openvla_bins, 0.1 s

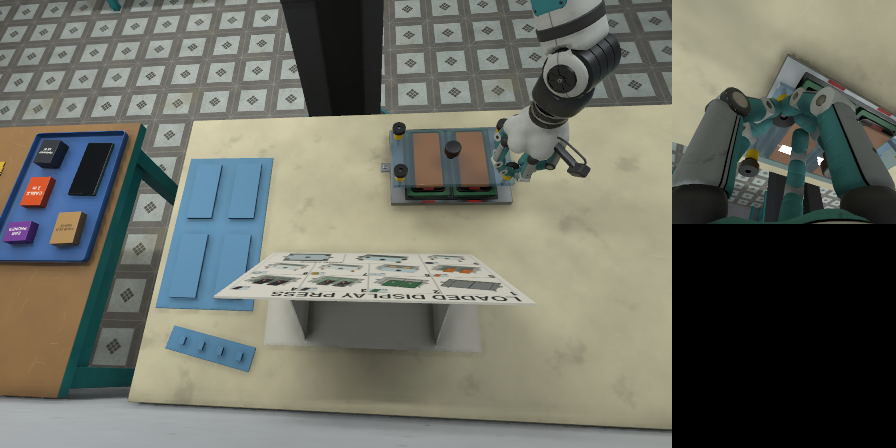R 358 -118 719, 10 39 91, -88 -40 27, 26, tips 0 -18 145, 13 -11 143, 18 4 142, 4 25 143, -14 -12 143. Base. Camera 739, -10 -39 -92

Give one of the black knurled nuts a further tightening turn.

128 127 126 125 118 103 68 128 126 129 131 128 129 128 131 129 126 129 129 125 128 129 128 128 128
